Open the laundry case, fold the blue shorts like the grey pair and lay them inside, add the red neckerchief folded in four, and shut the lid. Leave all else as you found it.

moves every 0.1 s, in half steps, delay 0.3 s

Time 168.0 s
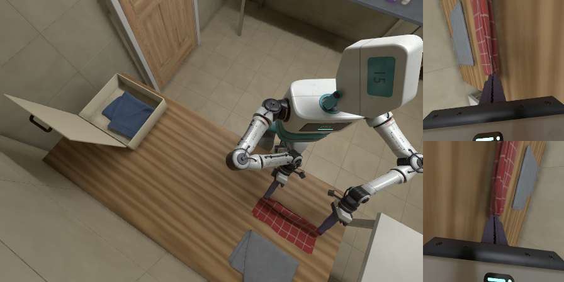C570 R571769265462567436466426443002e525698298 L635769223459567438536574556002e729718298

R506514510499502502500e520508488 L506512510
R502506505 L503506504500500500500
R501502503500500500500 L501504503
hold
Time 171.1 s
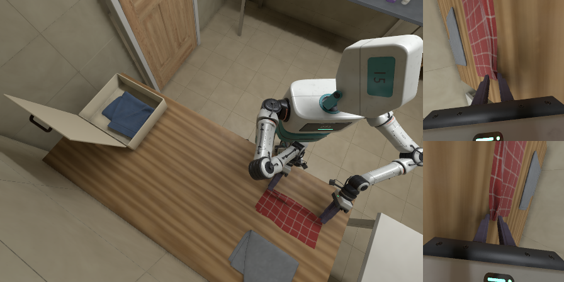C570 R578775277461564434466423445023e549694288 L643775235458565436535576554023e740723308

R513482521527500485505 L513484521526500482505
R508470514528500483500 L510470515527500481500
R505458507529500484512 L505456507529500482512
R500446500529500484500 L498446499528500483500
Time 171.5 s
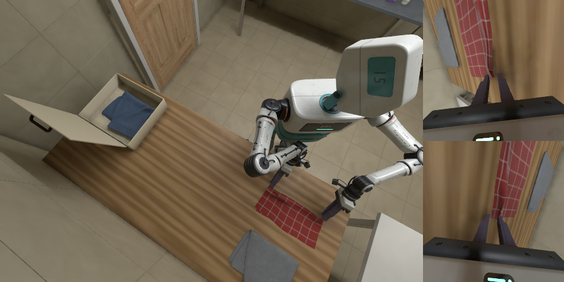C570 R582773282468578447459438433023e539688293 L646773240466578448542562566023e737714304

R497442494527500485519 L494442494528500483507
R492448489524500486500 L493446492525500484500e440446468
R494460490521500487500e459496536 L493458492521500487500e446458474
R496476495 L496476495513500493500
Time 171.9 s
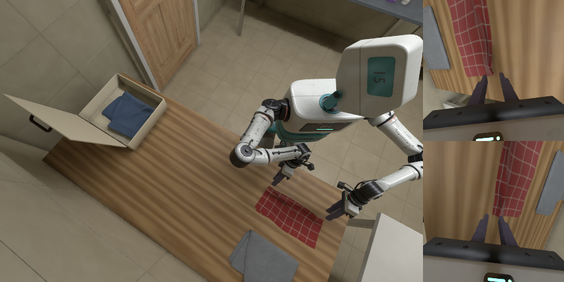C570 R583765283477590463454456423036e526683301 L647765241476590463549544575035e731706299

R499492497503500499500
hold
hold
R497500494500496500500 L497500501500496500500
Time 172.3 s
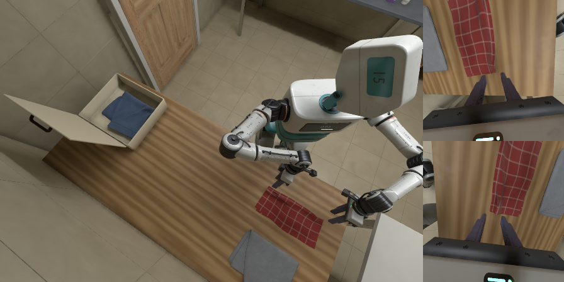C570 R581756281486596476450472418042e517682309 L645756239485596477553527581042e720698294

R495500488503490499500 L494500503502490501500
R494502478503484499500 L490500506503484502500
R492502470503478499503 L485502506504480505503
R490500460504472500500 L482502508506472506500
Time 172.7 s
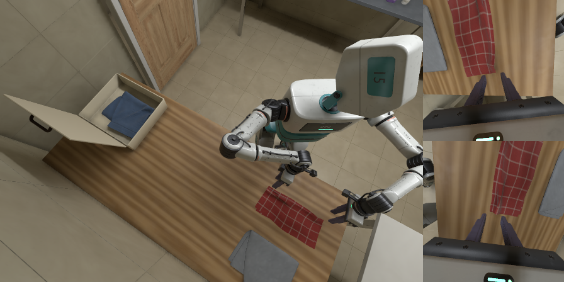C570 R581756281486596476451472417042e517682309 L646756240485596477552527581042e720698293

R491500456505468498500 L478500511506468506500
R493502452505466498500 L475500511506466506500
R495502451507464499500 L474502513508464507500
R497500452507462499500 L474502513510464506500
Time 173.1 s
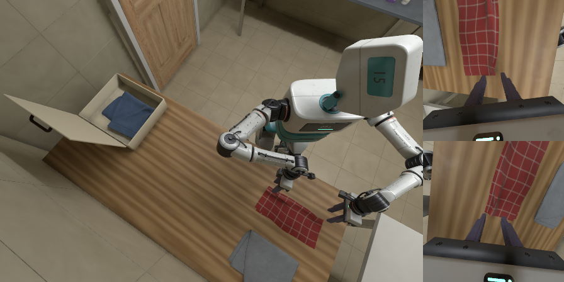C570 R579756274490597477465475410045e514685311 L643756241486597478537525589045e717698293

R500500452505462498500 L473502512509464505500
R503502454505464498503e511502488 L473500512508464507503
R507502456504464500500 L473502512508464507500
R510500458504464500500 L473502512507464508500
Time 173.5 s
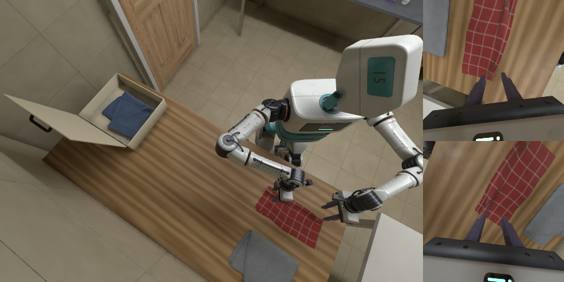C570 R578756264497598481490481402045e513688311 L637756244487597481511521597045e712697291

R513502457506462501504 L470502513505464507504
R518506453505462503500 L465504513502464508500
R522508448503464502500 L463506513501464510500
R526510446503464504500 L460510514501464510500
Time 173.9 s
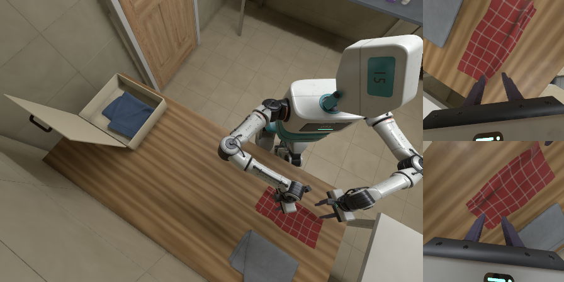C570 R579757254502599486517486402048e516689307 L631757247487598483483515597048e708697290

R527512444504464505500 L457512515501464510500
R530516443504464505500e563506462 L457516515500464512500
R530520446503464504503e564508465 L460520514500464512503
R528524451503464504500e561514470 L463522513501464510500
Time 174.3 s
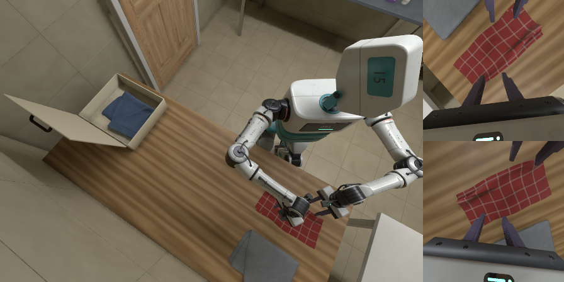C570 R583758243503600491544490411049e525691300 L623758250486597481457511589049e703698288

R522528457504464505500 L468526512501464510500
R517532466504464505500 L475528507501466510500
R513534477503466502500 L484532505501468510500
R507538488502476501500 L490538501501476507500
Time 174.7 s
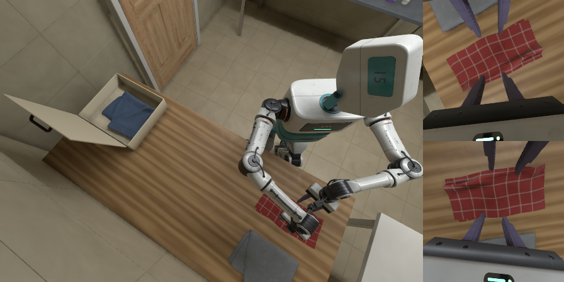C570 R589762232502600496566496425053e539693291 L615762253484596478433506574049e698700287

R501540494499486502500 L495542502500486504500
R501540498499492502500 L499540502
R500536500 L502536501500498500500
R500528500 L501526498
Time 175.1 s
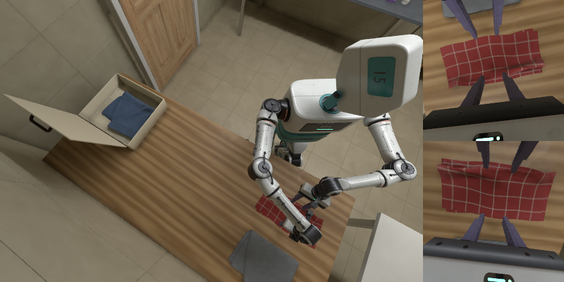C570 R592770226501600500582500443052e548698287 L610769254483595475418501557052e695704287

R498518499 L500516500
R500512500 L500512500
R500508500 L500510500
R500506500 L500508500
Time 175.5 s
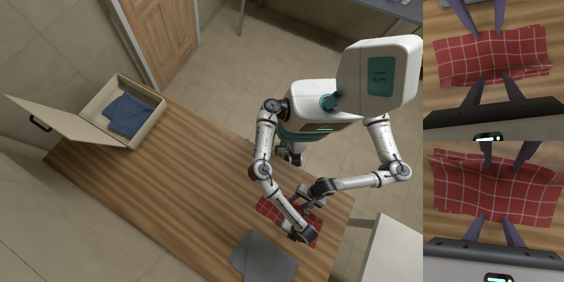C570 R592778226500600500584500446052e549703287 L610777254484595474416500555052e695708287

R500506500 L500506500
hold
hold
R500506500500500500494 L500506500500500500494
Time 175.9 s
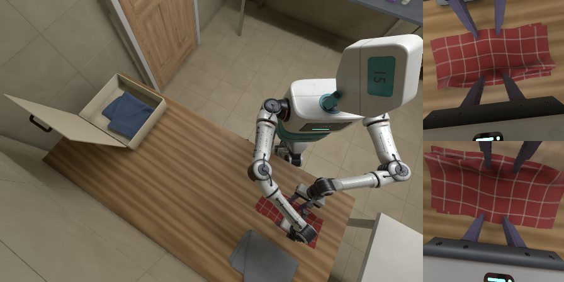C570 R592779226500600500584500446052e549703287 L610778254483595474416500555052e695709287

hold
hold
hold
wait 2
R500506500501500498494 L500506500500500500494
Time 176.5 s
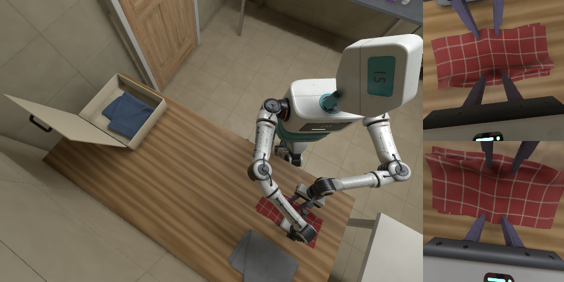C570 R592779226500600499584500446047e549703287 L610778254483595474416500555046e695709287

hold
hold
hold
R500506500500500500494 L503506499503500499494
hold
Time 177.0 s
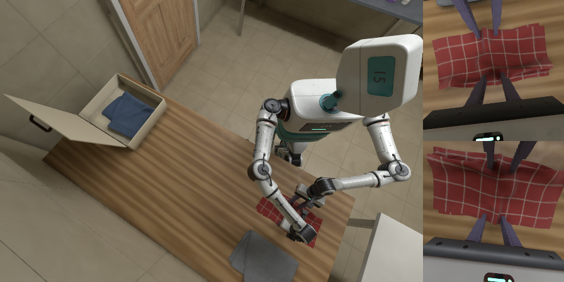C570 R592779226500600500584500446041e549704287 L610778254483595474416500555041e695709287

hold
hold
R500506500500502500494 L500506500500500500495
hold
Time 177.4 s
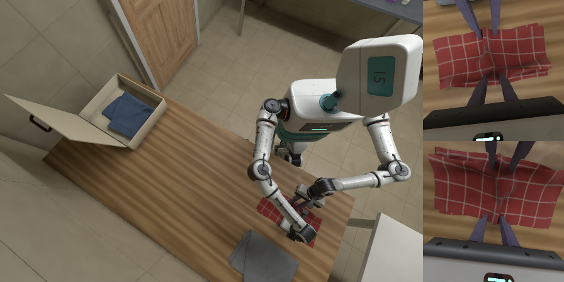C570 R592779226500600500584500446035e549704287 L610778254483595474416500555034e695709287

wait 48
R500506500500500500494 L502506501501500498494
hold
hold
hold
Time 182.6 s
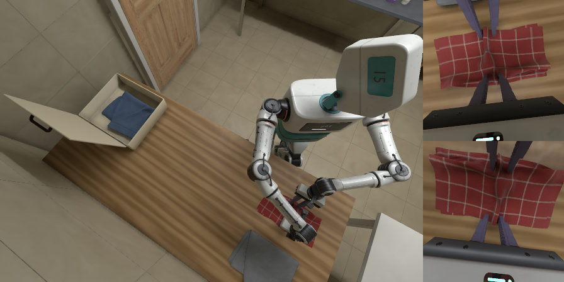C570 R592779226500600499584500445029e549704287 L610778254483595474416500555030e695709287

hold
hold
R500506500500500500494 L500506500500500500494
hold
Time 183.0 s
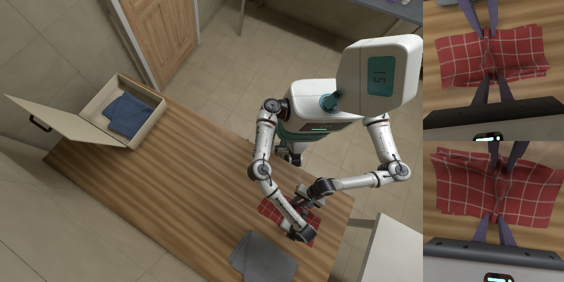C570 R592779226500600499584500445024e548703287 L610778254483595474416500555024e695709287

hold
hold
R500506500503500499494 L500506500502500501494
hold
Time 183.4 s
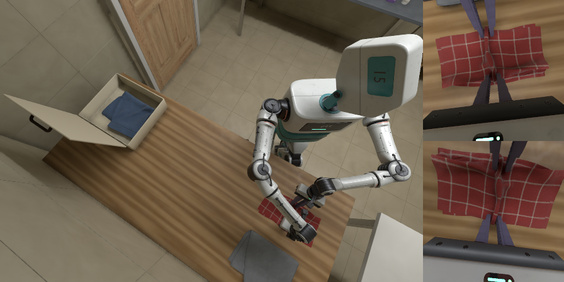C570 R592779226500600499584500445018e548703287 L610778254483595474416500555018e695709287

R500506500500500500500
L503506499501500498500
R500506500500500500496 L503506499501500498495
hold
